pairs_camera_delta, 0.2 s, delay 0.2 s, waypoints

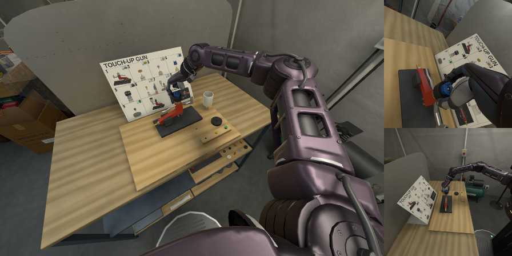R -68 -145 571, 0 63 77, -95 -25 21, 37, tips 13 13 105, 20 62 105, 6 62 106, -8 34 55, -18 33 50. Base. Camera 1380, 0 -64 -77

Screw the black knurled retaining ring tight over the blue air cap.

position x=+1 y=+1 z=+0 rotation rx=-0.4 ry=+24.9 rz=+29.2 grip=-17 thumb thumb_x=+1 thumb_y=+17 thumb_z=-3 index index_x=-1 index_y=-7 index_z=-1 middle middle_x=-1 middle_y=-8 middle_z=-2 ring ring_x=+0 ring_y=+0 ring_z=-3 little little_x=+1 little_y=+0 little_z=-3 | base forward=+0 left=+0 turn_left=+0.0
